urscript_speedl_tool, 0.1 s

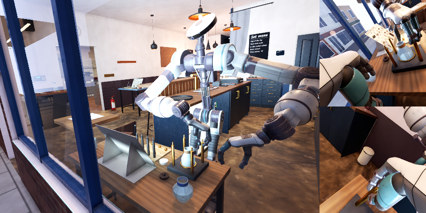R 232 458 952, 3 100 -1, 93 -3 -38, 5, tips 20 44 153, 35 70 155, 8 68 153. L 312 446 710, -26 96 6, 95 26 -19, 68, tips 21 -14 153, 34 -102 155, 9 -102 154. Base. Camera 1338, -1 22 98, 100 6 0

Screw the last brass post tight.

speedl(in_tool([0.009, 0.003, 0.001, 0.01, -0.07, 1.54]), a=5) # right
rq_move(255) # right
set_thumb([0.000, 0.000, 0.000]) # right
set_index([0.000, 0.000, 0.000]) # right
set_middle([0.000, 0.000, 0.000]) # right
speedl(in_tool([0.000, 0.000, 0.000, 0.00, 0.00, 0.00]), a=5) # left
rq_move(109) # left
set_thumb([0.000, 0.000, 0.000]) # left
set_index([0.000, 0.000, 0.000]) # left
set_middle([0.000, 0.000, 0.000]) # left
set_base([0.000, 0.000, 0.00])
